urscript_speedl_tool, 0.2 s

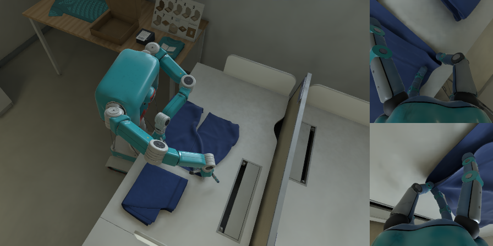R 215 1361 530, 7 100 5, 49 -8 87, 0, tips 0 -2 123, 75 0 122, 0 5 121, -83 0 119. L -87 1364 699, -18 90 -40, -45 -43 -78, 30, tips 0 22 123, 96 0 108, 0 -22 123, -92 0 112. Base. Camera 1392, 6 84 55, 100 -7 0

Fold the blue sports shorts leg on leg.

speedl(in_tool([0.000, 0.000, 0.000, 0.00, 0.00, 0.00]), a=5) # right
rq_move(255) # right
set_thumb([0.000, 0.000, 0.000]) # right
set_index([0.000, 0.000, 0.000]) # right
set_middle([0.000, 0.000, 0.000]) # right
set_ring([0.000, 0.000, 0.000]) # right
speedl(in_tool([0.005, 0.034, -0.082, 0.00, 0.00, 0.00]), a=5) # left
rq_move(234) # left
set_thumb([0.000, -0.049, -0.025]) # left
set_index([-0.015, 0.000, 0.015]) # left
set_middle([0.000, 0.075, -0.035]) # left
set_ring([0.003, 0.000, 0.007]) # left
set_base([0.000, 0.000, 0.00])
